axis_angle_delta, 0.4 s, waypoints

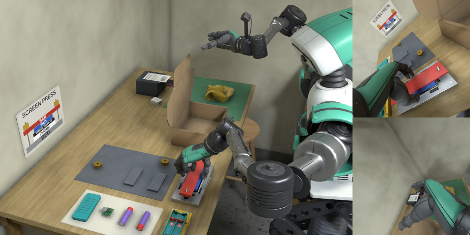R 504 -208 360, 95 3 -30, 4 -100 4, 96, tips 15 -12 123, 21 106 124, 4 106 125, -13 107 122, -28 104 102. L 439 172 47, 0 0 -100, -100 -1 0, 50, tips 15 -13 124, 24 -78 125, 6 -79 125, -10 -40 61, -22 -39 55. Base. Camera 210 1113 826, 26 -82 -51, -95 -31 2

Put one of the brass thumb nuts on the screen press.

right position: 0.0 0.0 0.0
left position: 0.9 -0.6 1.9; gripper: 5.0; thumb: 0.0 -0.1 0.0; index: 0.0 0.0 0.0; middle: 0.0 0.0 0.0; ring: 0.0 0.0 0.3; little: 0.0 -0.1 0.3
